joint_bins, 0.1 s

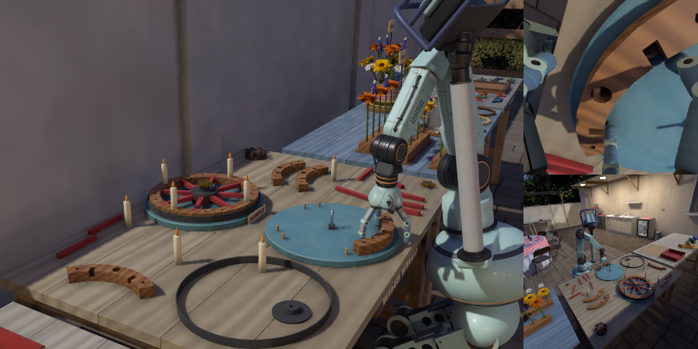R joints -60 -2 141 -17 37 75, 128 241 45, 0 -1 -100, 100 -3 0, 126, tips 0 -71 147, 61 35 147, -62 36 147. Torso joints 158. Base. Camera -268 1702 753, 45 -83 -34, -88 -48 1

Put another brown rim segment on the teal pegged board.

127 124 127 130 133 127 227 128 128 128 128 128 128 128 128 128 128 128 128 128
